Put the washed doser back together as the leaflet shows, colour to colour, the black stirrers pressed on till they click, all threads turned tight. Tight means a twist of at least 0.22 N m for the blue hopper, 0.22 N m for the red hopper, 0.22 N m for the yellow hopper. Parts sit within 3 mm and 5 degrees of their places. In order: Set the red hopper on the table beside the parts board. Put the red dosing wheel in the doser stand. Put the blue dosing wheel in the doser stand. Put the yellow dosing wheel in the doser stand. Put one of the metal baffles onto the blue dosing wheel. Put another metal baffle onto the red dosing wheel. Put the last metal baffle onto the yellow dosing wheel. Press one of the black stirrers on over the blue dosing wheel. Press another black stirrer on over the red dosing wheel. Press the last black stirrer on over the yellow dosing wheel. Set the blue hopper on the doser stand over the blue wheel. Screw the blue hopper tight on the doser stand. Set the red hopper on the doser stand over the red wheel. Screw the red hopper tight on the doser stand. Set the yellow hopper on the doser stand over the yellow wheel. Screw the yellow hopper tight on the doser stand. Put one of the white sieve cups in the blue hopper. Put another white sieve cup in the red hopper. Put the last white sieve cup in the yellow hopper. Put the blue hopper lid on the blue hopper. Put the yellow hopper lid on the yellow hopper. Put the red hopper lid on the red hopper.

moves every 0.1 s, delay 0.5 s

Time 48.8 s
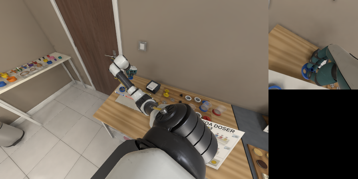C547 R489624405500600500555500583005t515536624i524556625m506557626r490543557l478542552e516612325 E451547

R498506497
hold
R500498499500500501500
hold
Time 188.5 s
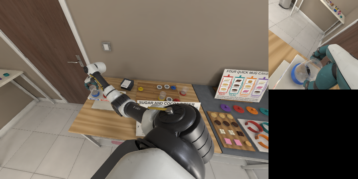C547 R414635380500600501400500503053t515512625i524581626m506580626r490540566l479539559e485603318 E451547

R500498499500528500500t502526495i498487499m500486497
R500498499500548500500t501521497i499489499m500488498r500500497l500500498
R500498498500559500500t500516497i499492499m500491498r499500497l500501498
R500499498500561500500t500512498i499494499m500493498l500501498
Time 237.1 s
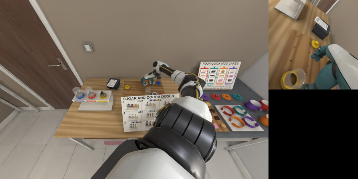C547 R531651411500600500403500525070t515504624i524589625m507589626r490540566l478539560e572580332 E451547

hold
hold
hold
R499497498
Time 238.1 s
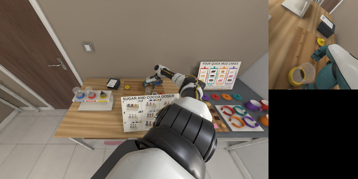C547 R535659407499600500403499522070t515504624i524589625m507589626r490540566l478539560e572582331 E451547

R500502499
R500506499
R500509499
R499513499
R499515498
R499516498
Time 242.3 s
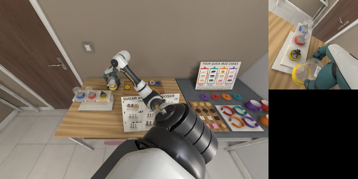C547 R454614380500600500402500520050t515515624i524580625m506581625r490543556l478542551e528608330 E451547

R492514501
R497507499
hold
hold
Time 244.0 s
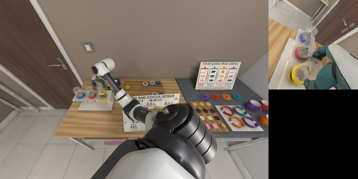C547 R433625375500600500403500522050t515515624i524580625m506581625r490543556l478542551e500614317 E451547

R500503498
R500501498
R500499499
hold
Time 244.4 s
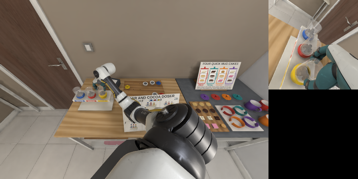C547 R433632375500600500403500522050t515515624i524580625m506581625r490543556l478542551e501616315 E451547

hold
R500499499500523500500
R500499499500546500500
R500499499500561500500
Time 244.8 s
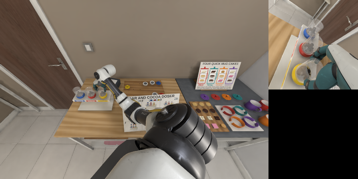C547 R433635375500600500403500522050t515515624i524580625m506580625r490543556l478542551e502617314 E451547

R500499499500562500500
R501499499501563499500
R501499499501563499500
R501499499501562499500
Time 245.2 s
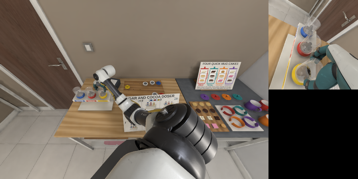C547 R432635375500600500408500539050t516515624i524579625m507580625r490543556l478542551e501618313 E451547

R501499499500561499500
R501499499500552499500
R501499498500543499500t500514498i499494500m500493499
R502499498501529499500t500505500i500498500m500498500
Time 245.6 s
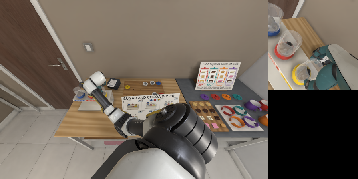C547 R433635376499600499467500595050t515515624i524580625m507581625r490543556l478542551e490620299 E451547

R502499499t500499500i500501500m500501500
R502499499500485500500t500497500i500503500m500503500
R502499499499458501500t500496500i500506500m500505500
R502499498499441501500t499494500i499505500m500505500r500498503l500499504
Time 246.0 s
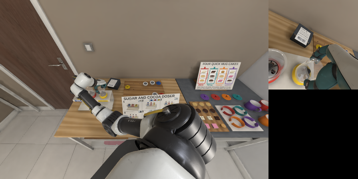C547 R433635376500600500542500591050t515515624i524579625m507580625r490543556l478542551e477612297 E451547

R501498499500437501500m500503500r500499503l500499503
R499498499501437500500t499498500r500498507l501498506
R499497499501438501500r500500504l500500503
R498497499501438501500r500500504l500500503
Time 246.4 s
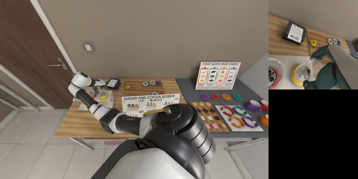C547 R433635376501600500553499585054t516512624i525581625m507582625r490543556l478542551e474608299 E451547

R499497498500438501500t500505500i500495500m499495500r500499504l501499503
R499496498500437501500t500505500l501499503
R500495498500440502500t500505500i500495500m500495500
R500495498500456503500t500504500i500501500m500495500
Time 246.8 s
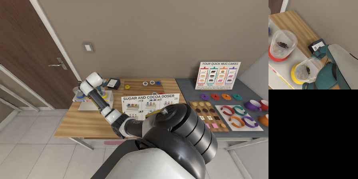C547 R433636376501600499465501594064t515507624i524586625m507586625r490541561l478540555e486619297 E451547

Rt500504500i500501500m501500500
R499497496500513501500t500501500i500499500
R499497496500541500500t501510499i500493500m500495499r500500499l500500499
R499498496500557501500t502525495i499486499m499487497r500500497l501500497
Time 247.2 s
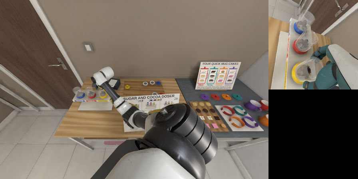C547 R433636376502600500408502538056t515511624i524582625m506582625r490540566l479539559e499619309 E451547

R499498498501561501500t504537490i498480497m499480495
R499498499501562500500t504533491i498482497m499483495r500500497
R499498499501562499500t504531492m500483496r500500497l501500497
R499498499501561499500t503527494i499485498m500486497
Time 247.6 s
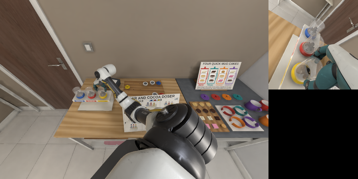C547 R433635375501600500403501526054t515514624i524583625m507582625r490540566l479539559e502616315 E451547

R499498499501562499500t502522496i499488499m500488498r500500497
R499498500501562500500t502517497i499490499m500491498r500501497l500500498
R500498500501559500500t501512498i499494499m500494499r500500498
R500497500501543499500t501505500i500498500m500498500r500500501l501500500
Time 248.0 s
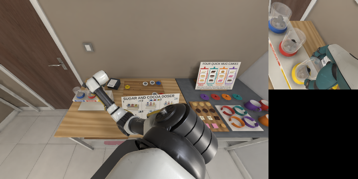C547 R433636376500600499453501588049t514516624i524580625m506580625r490540563l479539557e492621301 E451547

R500497499501521499500t501500500i500502500m500501500l500500501
R500498499501487500500t501498500i500504500m500504500
R500498499500458500500t501497500i500506500m500506500l500500501
R501498499500442500500t501493500i500506500m500508500r500500502l500500502
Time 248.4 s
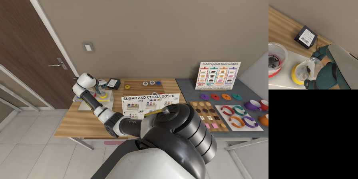C547 R433636376500600499533501594050t514514624i524580625m506579625r490540559l479539554e479614297 E451547

R501497499500439500500t501495500i500503500m500504500l501499502
R500498498501438501500t501497500m500501500r500500502l500500502
R500498499501438501500t500501500r500500502l500500502
R499498499500438501500t500501500r500500502l500500502
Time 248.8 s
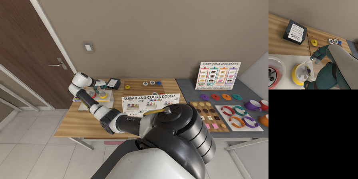C547 R433636375500600500545500589055t514512624i524582625m506582625r490540561l479539554e475609298 E451547

R499497499500438500500t500506500i500495500m500495500r500500503l500500503
R499498498499439501500
R500497498499442501500t500505500i500495500m500495500
R500497498499458501500t500504500i500495500m500495500
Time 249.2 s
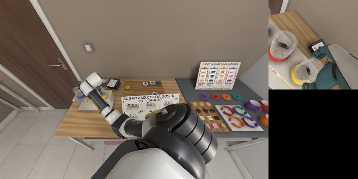C547 R433636376501600500465500594065t515507624i524586625m506587625r490540563l479539557e486619297 E451547

R500497498499476501500t500504500i500499500m500499500
Rt500507500i499496500m500497500
Rt501523496i499489499m500490497r500501498l501501498
Rt502537490i498481497m500482495r500500497
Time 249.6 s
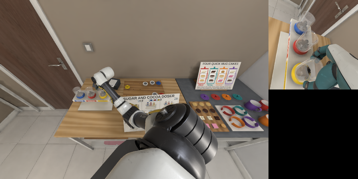C547 R433636376501600501407501536056t515512624i524582625m506582625r490540566l478539560e499619309 E451547

Rl501501497
Rt502533491m500482495r500500497l501500497
R499498498500512500500t501527494i499485498m500485497r500500497
R499498498500534500500t501522496i499487499m500488498r500500497l500500498
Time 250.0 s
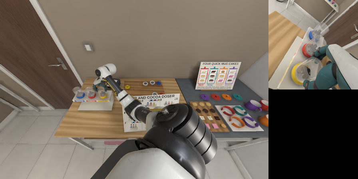C547 R433636375501600500400501506052t516513625i524581625m506581626r490540566l478539560e502615317 E451547

R500498498501553500500t500517497i499490499m500490498r500500497l500500498
R500498498501560500500t501513498i499493499m500493498l500500498
R500499499501562500500t501510499i499495499m500494499r500501497l500501498
R500499499500562500500t502509499m500495499l500501498
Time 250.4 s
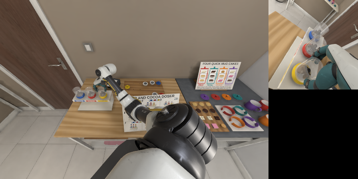C547 R433636375500600500400500508049t515515624i524580625m506580625r490540562l479540556e502615317 E451547

R500498499500563499500t502512499m500494499
R500498499501563499500t502518497i499492499m500491498r499501499l500501498
R500498499501563499500t502521497i499491499m499490498
R500498499501562499500i499490499r499501499
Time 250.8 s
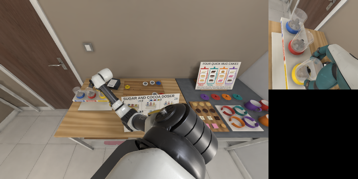C547 R433636375500600500421500561050t514514624i524580626m506580625r491540559l479540554e497620306 E451547

R501498499501552499500t501511499i499495500m500495499
R501498499501534499500t500499500i500501500m501500500r501499500l500499501
R501498499500504499500t500497500i500503500m501502500r501499501
R501498499499471499500t501496500i500505500m500504500
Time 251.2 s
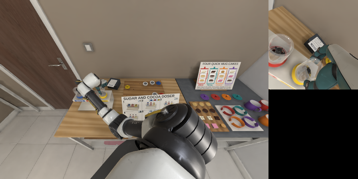C547 R433636376499600499503501600051t515514624i524579625m507579625r490541557l478541552e484618296 E451547

R501498498500448500500t501495500i500506500m500506500r500499502l501500502
R502498498500440500500i500504500r500500504l500500502
R501498498501439500500t500498500r500499504l501499505
R500498499501439500500r499501505l500499503
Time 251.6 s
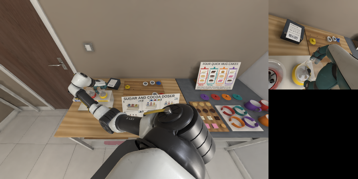C547 R433636376500600500558500581053t514512624i524580625m507580625r490541557l478541551e474608299 E451547

R499498499500439501500i499500500l500500503
R499498499500437501500t500501500r499501503l500500502
R499498499500438501500t500505500i500495500m500495500r500500503l500499503
R500498498499438501500i500495500
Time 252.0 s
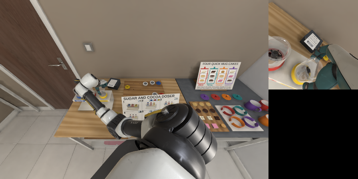C547 R433636376501600499495501600063t515507624i524586625m507586625r491540560l478541554e482616296 E451547

R500497498499449501500t500505500i500495500m500495500
R500496498499467501500t500504500i500495500m500495500
R500497498499497501500t500504500i500499500m499500500l501500500
R500498498499529500500t500507500i500497500m500497500
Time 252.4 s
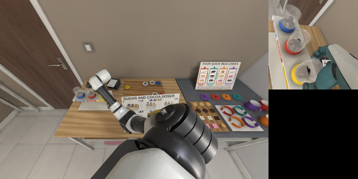C547 R433636376501600501422500563063t515507624i524586625m507586625r490541564l478540558e495621303 E451547

R501499498500552500500t501523497i499490499m500490498r500500498l501501498
R500499498500560500500t504536491i498482497m500482495r500500497l501500497
R500499498500563500500t504536491i498481497m499482495
R499499499500563499500t504532492i498481497m499481495r500500497l500500497
